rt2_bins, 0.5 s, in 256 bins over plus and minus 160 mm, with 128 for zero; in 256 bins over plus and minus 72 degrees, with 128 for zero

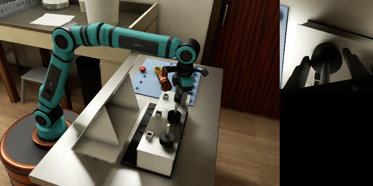R 851 -36 137, 0 0 -100, 48 -88 0, 64. Base. Camera 914 -887 748, -23 78 -58, 95 31 3

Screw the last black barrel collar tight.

0 128 128 128 128 128 133 108 128 128 128
